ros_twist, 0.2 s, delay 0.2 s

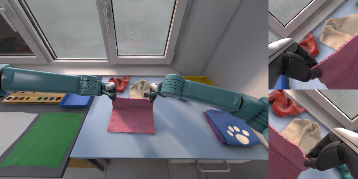R 579 -96 810, 3 11 -99, 100 1 3, 0, tips 15 38 125, 20 51 126, 4 50 126. L 588 115 811, 6 -11 -99, -99 13 -7, 0, tips 15 -38 125, 21 -51 126, 5 -48 126. Base. Head 0 43. Camera 217 0 1219, 73 0 -68, 0 -100 0

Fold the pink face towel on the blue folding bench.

right_twist: {linear: {x: -0.098, y: 0.003, z: -0.026}, angular: {x: 0.01, y: -0.54, z: 0.00}}
right_gripper: {position: 0.000}
right_thumb: {thumb_x: 0.000, thumb_y: 0.000, thumb_z: 0.000}
right_index: {index_x: 0.000, index_y: 0.000, index_z: 0.000}
right_middle: {middle_x: 0.000, middle_y: 0.000, middle_z: 0.000}
left_twist: {linear: {x: -0.090, y: 0.005, z: -0.031}, angular: {x: -0.03, y: -0.52, z: 0.00}}
left_gripper: {position: 0.000}
left_thumb: {thumb_x: 0.000, thumb_y: 0.000, thumb_z: 0.000}
left_index: {index_x: 0.000, index_y: 0.000, index_z: 0.000}
left_middle: {middle_x: 0.000, middle_y: 0.000, middle_z: 0.000}
cmd_vel: {linear: {x: 0.000, y: 0.000}, angular: {z: 0.00}}
head: {pan: 0.00, tilt: 0.00}
